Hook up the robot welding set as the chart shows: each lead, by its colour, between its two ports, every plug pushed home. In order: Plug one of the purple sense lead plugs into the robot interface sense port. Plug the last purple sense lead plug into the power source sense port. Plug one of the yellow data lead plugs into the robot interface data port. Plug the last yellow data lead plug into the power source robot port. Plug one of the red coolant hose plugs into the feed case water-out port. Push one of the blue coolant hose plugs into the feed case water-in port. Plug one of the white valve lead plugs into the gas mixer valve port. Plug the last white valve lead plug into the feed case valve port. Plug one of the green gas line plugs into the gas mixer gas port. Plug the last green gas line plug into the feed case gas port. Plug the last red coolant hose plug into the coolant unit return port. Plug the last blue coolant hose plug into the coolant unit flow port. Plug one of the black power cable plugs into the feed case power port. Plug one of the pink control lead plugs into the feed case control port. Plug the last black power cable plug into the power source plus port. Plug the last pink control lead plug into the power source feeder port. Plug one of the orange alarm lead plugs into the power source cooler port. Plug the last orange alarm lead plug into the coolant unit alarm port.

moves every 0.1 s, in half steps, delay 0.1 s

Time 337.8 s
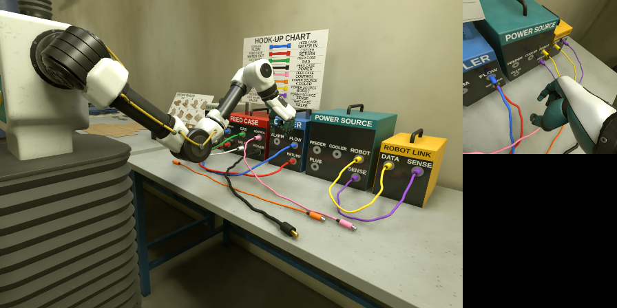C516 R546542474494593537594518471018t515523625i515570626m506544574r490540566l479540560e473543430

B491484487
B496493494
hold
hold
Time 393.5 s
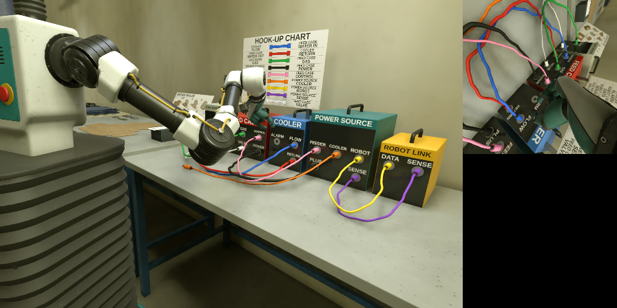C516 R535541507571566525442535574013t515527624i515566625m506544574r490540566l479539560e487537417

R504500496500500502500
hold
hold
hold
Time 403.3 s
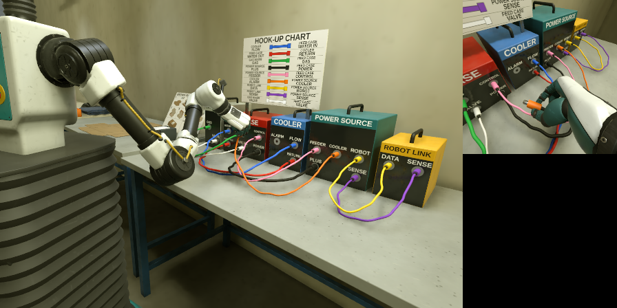C516 R514550508509581558596509473004t517534624i516560626m506545562r490543555l478542551e461558425

R577514529497538512500
R575520533497540512500
R570524538497538510500
R564526542497536510500
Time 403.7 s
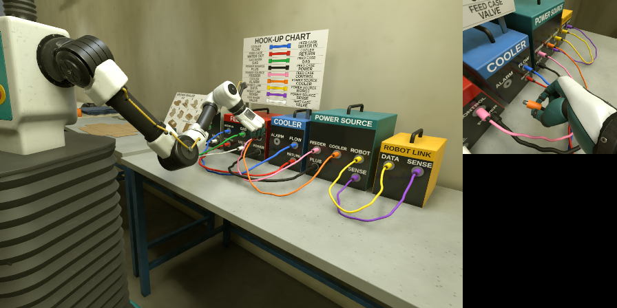C516 R530554514516584552585516449004t517534624i516560625m506545562r490543555l478542551e461553442

R558528541499532508500
R550528540499526506500
R537524531502516504500
R524514521502510500500
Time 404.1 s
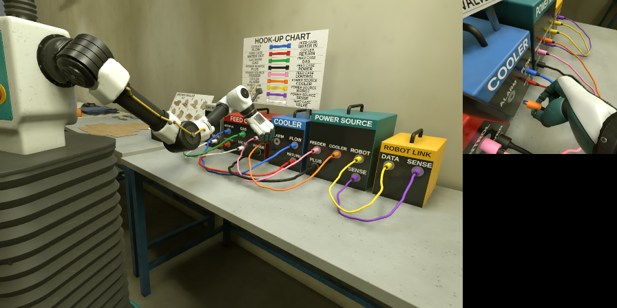C516 R542561522521585548572520433004t517534624i516560625m506545562r490543555l478542551e461544458

R509506509
Rt502528488i505471487
R496496500500500500500t501520492i504479491m500500499r500501499
Rt501517494i503483493
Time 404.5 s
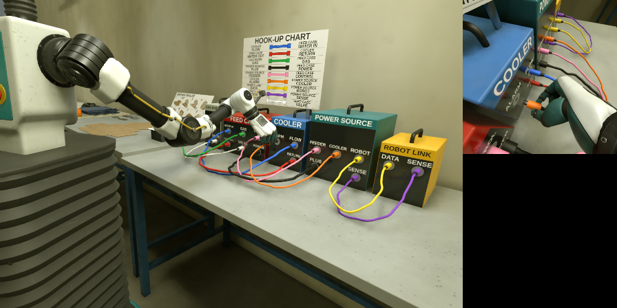C516 R544562524522585548570520431004t517534624i516560626m506545562r490543555l478542551e462540462

Ri501482493
Rm500500501
R500496502500502500500
R503496506498508502500t504517494r500500501
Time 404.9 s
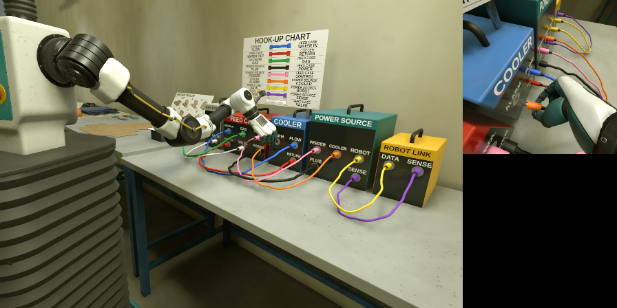C516 R544562524522585548570521431005t516533624i517560626m506545562r490544555l478542550e462540463

R509496511498516502500
R512498516496520502500
R512498516496518502500
R508494515
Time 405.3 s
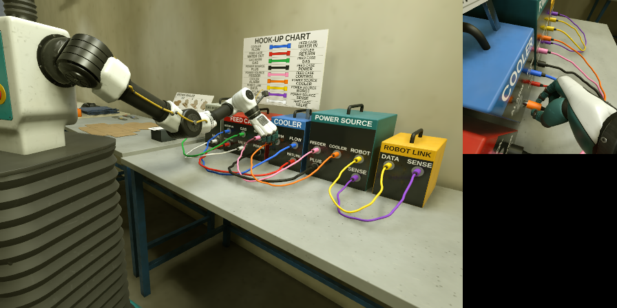C516 R547563526525586543562520424005t517533624i517560626m506545562r490544556l478542551e461535468

R507492509
R505492505500502500500
R506492503t503519494i502481493
Rt504523492i503477491
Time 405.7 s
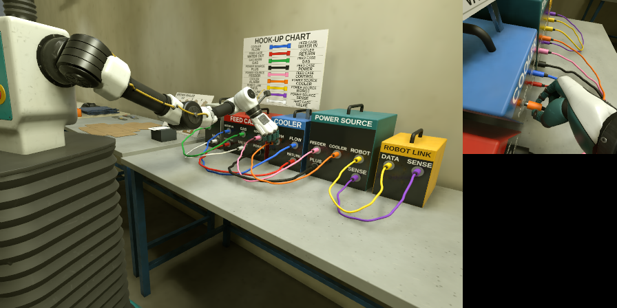C516 R548562528526587542559520422005t516533624i517560626m506545562r490544556l478542551e462529473

Rt506526490i505474489
Rt507529487i506471486
Rt508532485i507468484
Rt508535483i508465481
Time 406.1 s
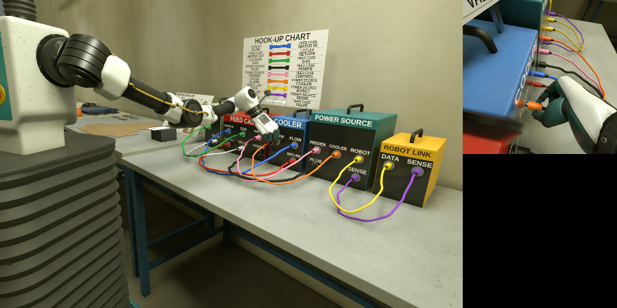C516 R549562528526587542559520422004t515534624i516560626m506545562r490544556l478542551e462527474

R500494500
R502492502
R503490506
R505490511
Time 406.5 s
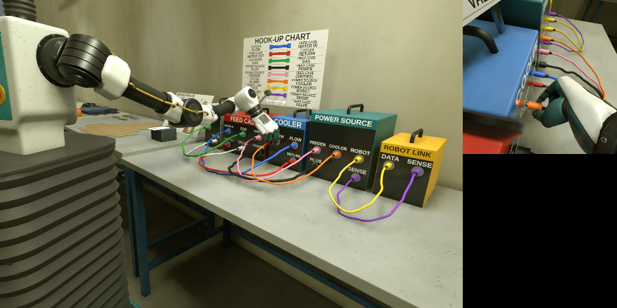C516 R549562528526587541559520422004t515534624i516560626m506545562r490544556l478542551e462527474

R504490515
R504494517
R504494517
R504492515
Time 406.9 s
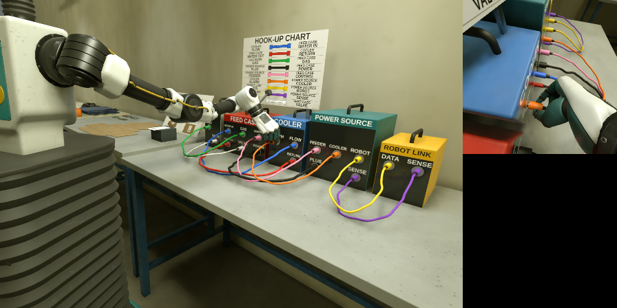C516 R549562529526588541559519421003t514535624i515561626m506545562r490544556l478542551e462523476

R505490513
R503492510
hold
hold
R500494504t511533484i508465482
